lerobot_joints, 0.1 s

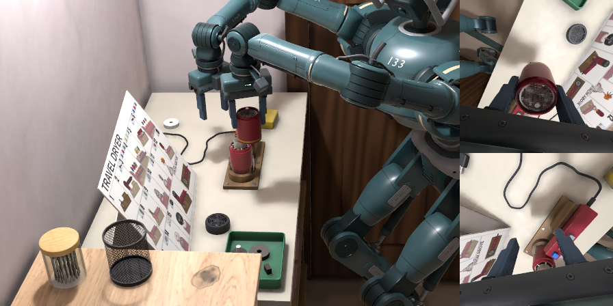R joints 118 24 -114 76 -62 86 114, 533 -137 160, 0 0 -100, -93 -37 0, 60. L joints 118 16 -100 74 -63 95 140, 497 53 221, 0 -1 -100, 99 -11 0, 57. Torso joints 276. Base. Camera 914 1492 1077, -21 -82 -53, -96 29 -7
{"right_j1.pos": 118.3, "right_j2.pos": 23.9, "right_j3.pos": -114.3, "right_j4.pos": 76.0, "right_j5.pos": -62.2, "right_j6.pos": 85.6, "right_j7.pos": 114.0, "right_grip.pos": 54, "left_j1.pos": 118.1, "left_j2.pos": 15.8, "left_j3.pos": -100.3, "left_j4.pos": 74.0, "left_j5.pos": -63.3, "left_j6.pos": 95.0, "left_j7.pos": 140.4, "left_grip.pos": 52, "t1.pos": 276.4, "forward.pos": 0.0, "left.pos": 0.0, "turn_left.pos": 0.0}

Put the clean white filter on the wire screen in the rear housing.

{"right_j1.pos": 117.0, "right_j2.pos": 28.6, "right_j3.pos": -117.8, "right_j4.pos": 74.3, "right_j5.pos": -63.6, "right_j6.pos": 83.9, "right_j7.pos": 112.1, "right_grip.pos": 54, "left_j1.pos": 117.9, "left_j2.pos": 8.8, "left_j3.pos": -98.3, "left_j4.pos": 67.1, "left_j5.pos": -63.0, "left_j6.pos": 96.5, "left_j7.pos": 134.4, "left_grip.pos": 43, "t1.pos": 277.0, "forward.pos": -0.1, "left.pos": 0.0, "turn_left.pos": 0.0}
